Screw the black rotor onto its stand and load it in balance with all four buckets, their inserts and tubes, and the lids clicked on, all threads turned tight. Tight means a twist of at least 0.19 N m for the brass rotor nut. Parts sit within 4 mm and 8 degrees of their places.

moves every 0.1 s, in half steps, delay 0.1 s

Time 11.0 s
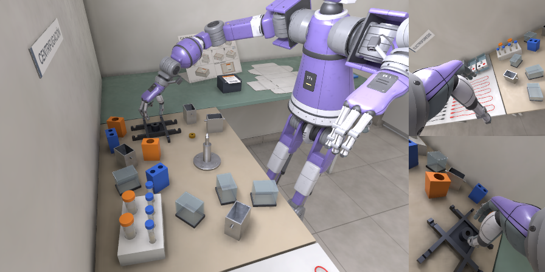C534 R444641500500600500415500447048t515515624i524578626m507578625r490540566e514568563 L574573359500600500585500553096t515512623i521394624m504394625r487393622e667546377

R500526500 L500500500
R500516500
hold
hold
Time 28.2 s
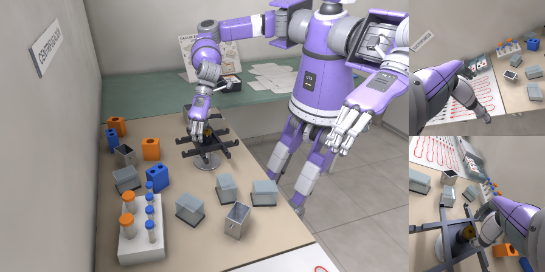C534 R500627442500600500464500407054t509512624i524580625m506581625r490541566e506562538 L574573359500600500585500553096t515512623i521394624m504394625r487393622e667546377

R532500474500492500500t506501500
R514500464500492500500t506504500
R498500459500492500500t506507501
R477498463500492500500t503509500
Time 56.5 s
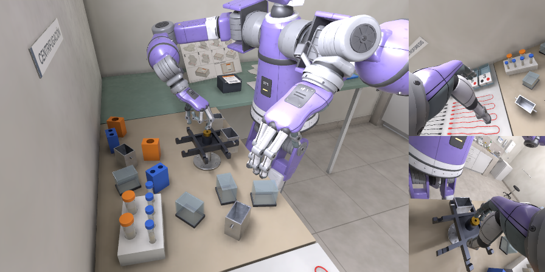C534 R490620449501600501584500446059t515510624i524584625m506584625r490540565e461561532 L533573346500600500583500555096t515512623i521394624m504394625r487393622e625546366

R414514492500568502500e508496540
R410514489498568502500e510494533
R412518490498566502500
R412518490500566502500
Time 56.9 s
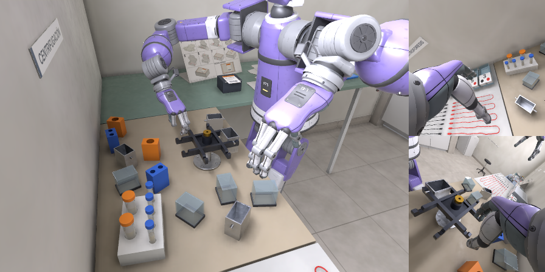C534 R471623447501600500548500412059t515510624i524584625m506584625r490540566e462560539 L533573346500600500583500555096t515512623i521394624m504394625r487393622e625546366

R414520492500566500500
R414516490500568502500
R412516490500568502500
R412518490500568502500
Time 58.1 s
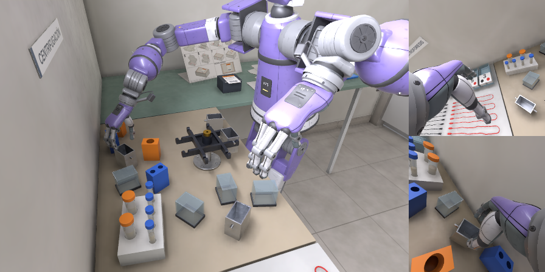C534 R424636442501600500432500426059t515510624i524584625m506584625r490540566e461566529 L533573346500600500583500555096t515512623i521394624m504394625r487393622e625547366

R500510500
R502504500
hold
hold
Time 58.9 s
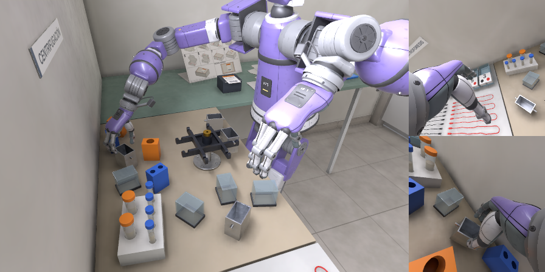C534 R425640442500600500432500426059t515510624i524584625m506584625r490540566e461568529 L533573346500600500583500555096t515512623i521394624m504394625r487393622e625547366

R500528500t500505500i500495500m500495500
R500520500t500505500m500495500
R500510500t500505500i500495500m500495500
Rt500504500i500495500m500495500
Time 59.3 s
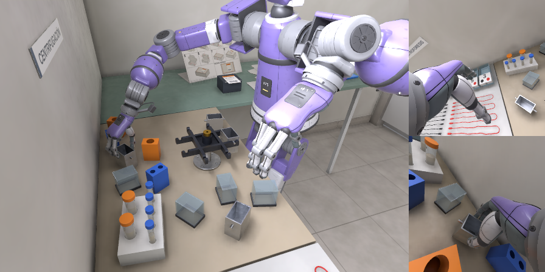C534 R425644442500600501432500426049t515515624i524578625m506578625r490540566e462570527 L533573346500600500583500555096t515512623i521394624m504394625r487393622e625547366

Rt500504500i500495500m500495500
Rt499500500i500499500m500499500
Rt500508499i499497499m500497499r500500499
Rt501517497i499493499m500493498r500500497
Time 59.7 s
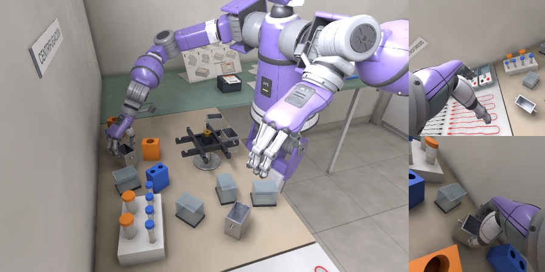C534 R425644442500600501432500426046t515515624i524576625m506576625r490540565e462570527 L533573346500600500583500555096t515512623i521394624m504394625r487393622e625547366

R500496500t502523495i499490498m500490497
R502484498t502521496r500500497
R505466497498498500500t502522496i499488498m499488497r500500497
R517442495498494498500
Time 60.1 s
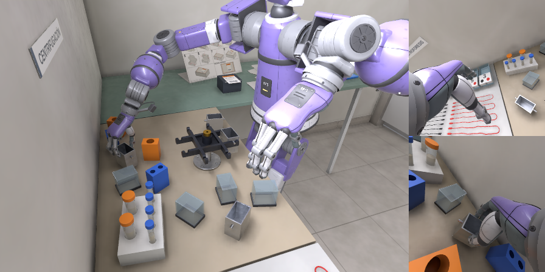C534 R425641442500600500433500426043t515518624i524575625m506576625r490540562e461569528 L533573346500600500583500555096t515512623i521394624m504394625r487393622e625547366

R530422494500488498500r500500497e494458519
R545412489498482498500m500489497r500501497e494454519
R555418489498480498500e498460520
R568430486498476498500
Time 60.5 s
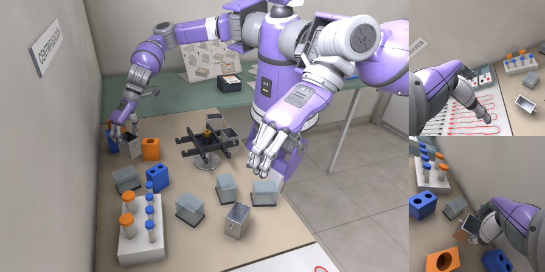C534 R434625440501600499442500419043t515517624i524575625m506575625r490541558e461561533 L533573346500600500583500555096t515512623i521394624m504394625r487393622e625547366

R575448483499472496500r500501498
R586468479499466494500
R590480478499464496500
R597486477499464496500
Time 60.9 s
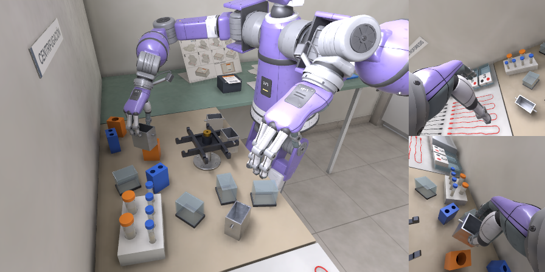C534 R451617436504600499462501408043t515517624i524575625m506575625r490542556e460558533 L533573346500600500583500555096t515512623i521394624m504394625r487393622e625547366

R597488477497464493500
R595488477499464494500e494492478
R592490478499464494500e494492472
R593488476499466494500e494496468
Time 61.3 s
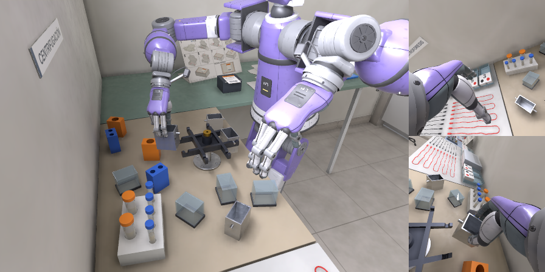C534 R472614431507600500487500401043t515517624i524575625m506575625r490542556e459557529 L533573346500600500583500555096t515512623i521394624m504394625r487393622e625547366

R595490477499466494500e496500462
R595490477501464494500
R592492478501464494500
R592492478501464494500
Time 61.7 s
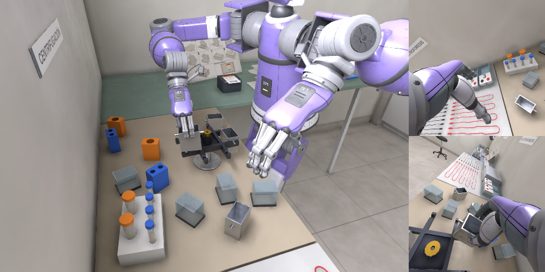C534 R492613427511599502513501401043t515517624i524575625m506575625r490542556e459557520 L533573346500600500583500555096t515512623i521394624m504394625r487393622e625546366

R588494480501466496500
R569502484501474496500
R548508487501482496500
R524512493
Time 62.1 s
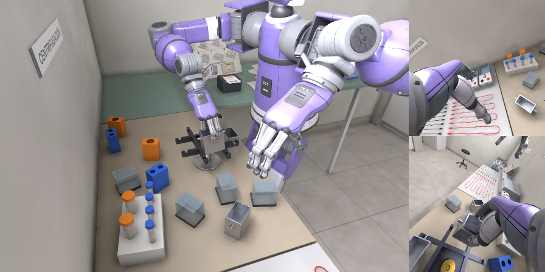C534 R507613423513599506533501406043t515517624i524575625m506575625r490542556e459559510 L533573345500600500583500555096t515512623i521394624m504394625r487393622e625546366

R509512498
hold
hold
hold
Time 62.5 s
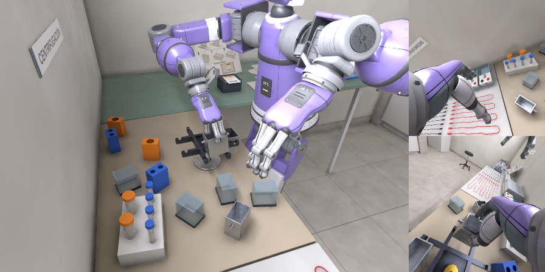C534 R508615423513599506534501406043t515517624i524575625m506575625r490542556e459560509 L533573346500600500583500555096t515512623i521394624m504394625r487393622e625546366

R502510500498500500500
R502520500498498502500
R498518502
R496510499499500504500e498496498
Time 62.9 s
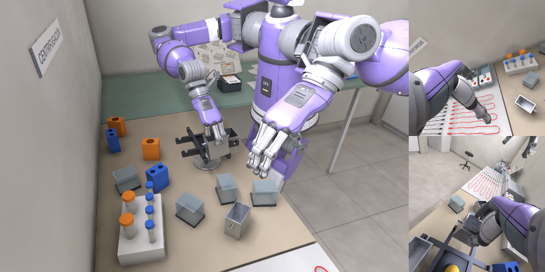C534 R508618423512599505534500406043t515517624i524575625m506575625r490542556e460562509 L533573346500600500583500555096t515512623i521394624m504394625r487393622e625546366

R504508501495500513500
R515512505492500521500
R515520505494500519500
R511530504498500512500
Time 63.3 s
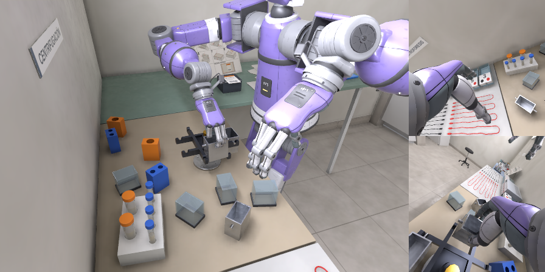C534 R510621424501600501534500406043t515517624i524575625m506575625r490542556e460563508 L533573346500600500583500555096t515512623i521394624m504394625r487393622e625547366

R506538501
R502540500
R500540500
R500538500
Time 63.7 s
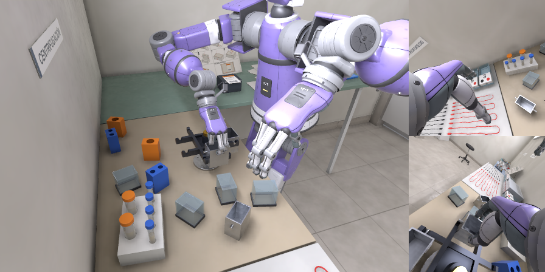C534 R510629424499600501534501406043t515517624i524575625m506575625r490542556e461568508 L533573346500600500583500555096t515512623i521394624m504394625r487393622e625547366

R500532500
R500520500
R500510500
hold
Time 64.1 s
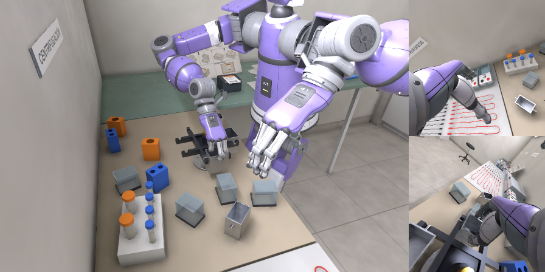C534 R510634424499600501534501406043t515517624i524575625m506575625r490542556e462571508 L533573346500600500583500555096t515512623i521394624m504394625r487393622e625547366

hold
Rt500517497i499492499m500492498r500501500
R500498500t500506500i500497500m500497500
Rt500499500i500501500m500501500r500499500
R500496500t500499500i500501500m500501500r500499500
R500484502t500499500i500502500m500502500
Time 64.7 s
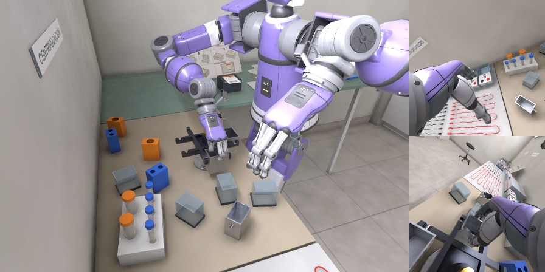C534 R510634424499600501534501406046t515515625i524576626m506576626r490542556e462571508 L533573346500600500583500555096t515512623i521394624m504394625r487393622e625547366

R495468505i500500499m500500499
R482452517498504500500t500497500i500503500m500503500e489462524
R466444534500506500500
R446450554500508500500t500498499r500499504
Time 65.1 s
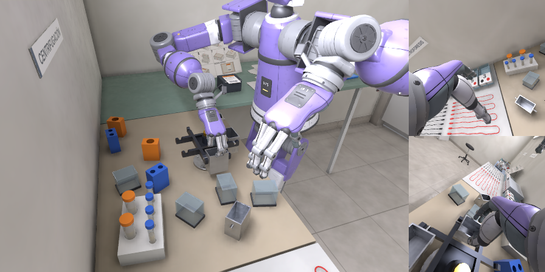C534 R508626426499600500533500405050t515514625i524578625m507578625r490542556e459564513 L533573345500600500583500555096t515512623i521394624m504394625r487393622e625547366

R430462569500510500500t500500499r500499505
R427474577500510498500t500501500r500499505
R424476578500510498500r500499506
R422478578502512500500
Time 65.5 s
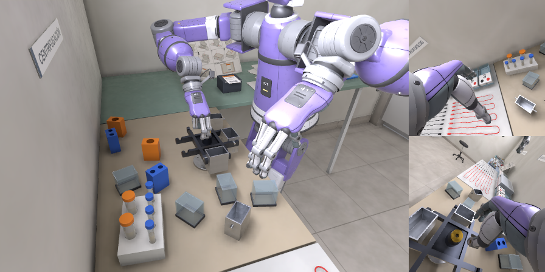C534 R493618441500600500526500403052t515513624i524580625m507580626r490541561e461557536 L533573346500600500583500555096t515512623i521394624m504394625r487393622e625547366

R423480576502512500500r500500504
R422480578500512500500e540476594
R422480578500512500500e543478587
R423480576502512500500
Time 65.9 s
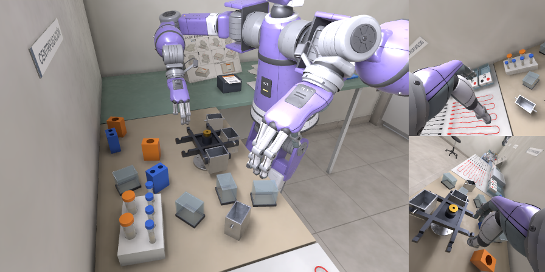C534 R477614457500600499517499402051t515513624i524580625m507580626r490540566e469553556 L533573346500600500583500555096t515512623i521394624m504394625r487393622e625547366

R422482578502512500500
R422480578500510500500
R422480578500510500500
R421480577502512500500
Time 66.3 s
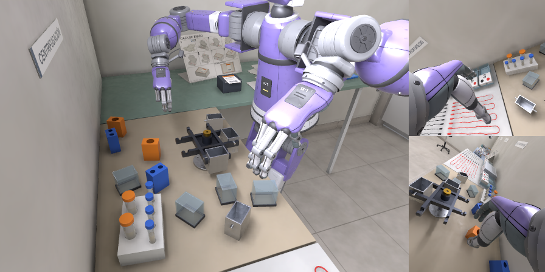C534 R460609474500600499509499400051t515513624i524580625m507580626r490540566e478551569 L533573346500600500583500555096t515512623i521394624m504394625r487393622e625547366

R422482578502512500500
R422480578500512500500
R422480578500512500500
R422480578502512500500
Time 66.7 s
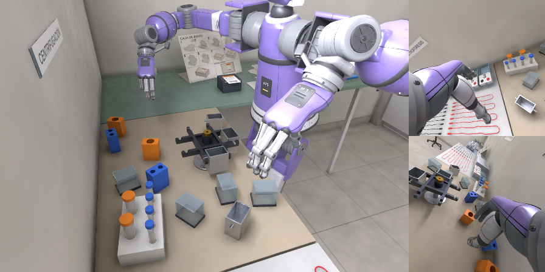C534 R444605490500600499500499400051t515513624i524580625m507580626r490540566e484550574 L533573346500600500583500555096t515512623i521394624m504394625r487393622e625547366

R422480578502512500500
R425482574500510500500
R430482569500510500500
R449488551502508500500
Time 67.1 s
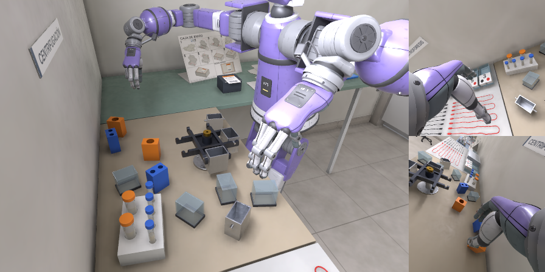C534 R427601506500600499492499400051t515514624i524580625m507580626r490540566e484550575 L533573346500600500583500555096t515512623i521394624m504394625r487393622e625547366

R466492534502506500500
R483496515
R495498505
hold
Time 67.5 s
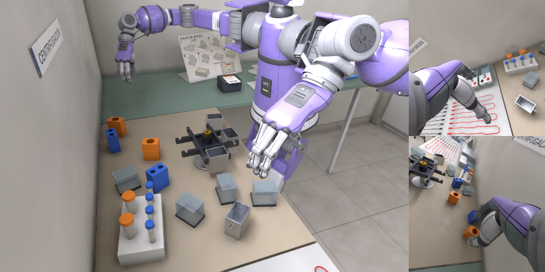C534 R421599512500600500489500401051t515514624i524580625m507580626r490540566e483550574 L533573346500600500583500555096t515512623i521394624m504394625r487393622e625547366

hold
hold
hold
Lr500504501
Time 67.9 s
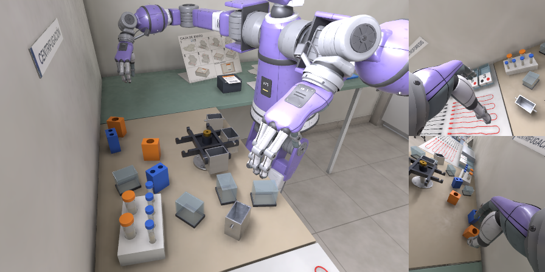C534 R421599512500600500489500401051t515514624i524580625m507580626r490540566e484550574 L533573346500600500583500555096t515512623i521394624m504394625r487393622e625547366

Li501500500m501500500r500524499
Li502500500m502500500r501558481
Li502500500r502560455
Lr503539449
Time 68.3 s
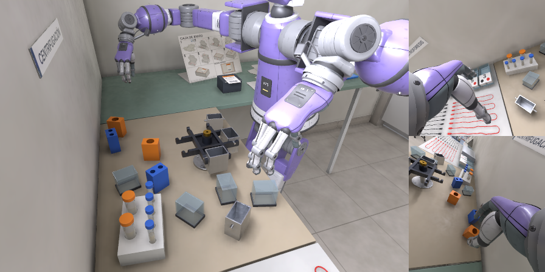C534 R421599512500600500489500401051t515514624i524580625m507580626r490540566e484550574 L533573346500600500583500555096t515512623i522395624m505394625r487437614e625547366

hold
Li501500500r501500485
Lr500500495
Lr500499497
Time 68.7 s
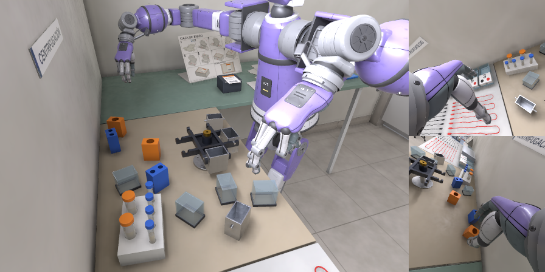C534 R421599512500600500489500401051t515514624i524580625m507580626r490540566e484550574 L533573346500600500583500555096t515512623i524395624m506394625r490460568e625547366

hold
L500500500500502500500
L500504502500510500500
L499512504500522500500t500496501i500507501m500504500
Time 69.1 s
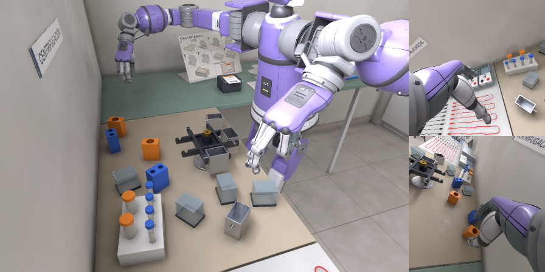C534 R421599512500600500489500401051t515514624i524580625m507580626r490540566e484550574 L533573346500600500584500554096t515512623i524395624m506394625r490459566e625547366

L496522507500540500500t500491501i500513501m500509500
L493536513500554500500t500489501i500514501m500512500
L492558521500560500500t500487500i500512500m500512500
L488576528500562500500t500488500i500509500m500512500
